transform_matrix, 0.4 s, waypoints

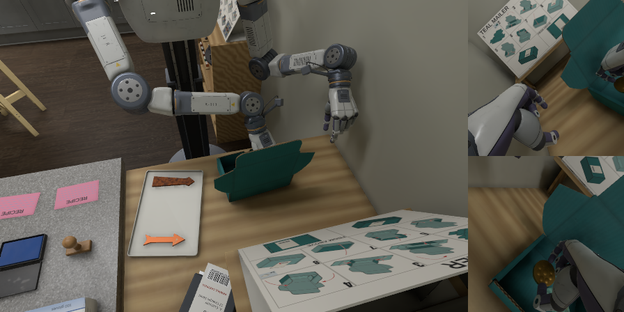R 471 219 58, 0 0 -100, 95 33 0, 27, tips 17 19 107, 16 76 108, 6 45 64, -10 42 57, -22 42 51. L 469 412 167, 20 -4 -98, -96 18 -21, 30, tips 15 -16 124, 15 -78 125, 6 -43 75, -10 -41 66, -21 -39 59. Base. Camera 899 -7 747, -57 15 -81, 23 97 2
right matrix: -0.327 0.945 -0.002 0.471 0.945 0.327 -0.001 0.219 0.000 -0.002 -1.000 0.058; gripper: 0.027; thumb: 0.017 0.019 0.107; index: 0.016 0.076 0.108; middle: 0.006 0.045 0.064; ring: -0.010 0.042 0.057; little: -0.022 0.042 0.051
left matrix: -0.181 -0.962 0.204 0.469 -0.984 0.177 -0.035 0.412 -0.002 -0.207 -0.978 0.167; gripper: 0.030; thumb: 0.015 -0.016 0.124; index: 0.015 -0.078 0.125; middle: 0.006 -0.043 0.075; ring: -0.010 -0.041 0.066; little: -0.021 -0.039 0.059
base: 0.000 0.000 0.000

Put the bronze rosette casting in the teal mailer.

right matrix: -0.327 0.945 0.000 0.471 0.945 0.327 0.002 0.218 0.002 0.000 -1.000 0.005; gripper: 0.012; thumb: 0.017 0.028 0.104; index: 0.018 0.066 0.104; middle: 0.006 0.045 0.063; little: -0.021 0.042 0.052
left matrix: -0.181 -0.962 0.205 0.469 -0.983 0.178 -0.035 0.412 -0.002 -0.208 -0.978 0.167; ring: -0.010 -0.041 0.065
